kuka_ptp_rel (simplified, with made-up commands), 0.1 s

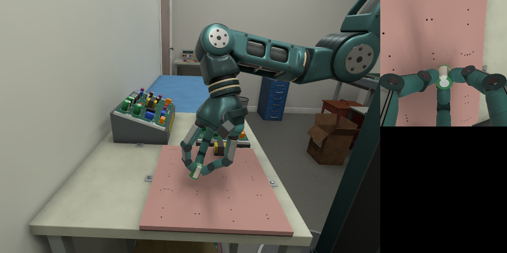R joints 21 22 79 28 -113 41, 515 -107 844, 32 -8 -94, 48 -85 23, 15, tips 0 -15 151, 15 9 151, -13 7 152. Torso joints 735. Base. Camera 696 234 1100, -38 -83 -40, -91 41 3

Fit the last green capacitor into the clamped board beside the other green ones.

PTP_REL {A1 0.87, A2 -2.61, A3 3.96, A4 -2.15, A5 0.87, A6 -4.76}
GRIP(14.1)
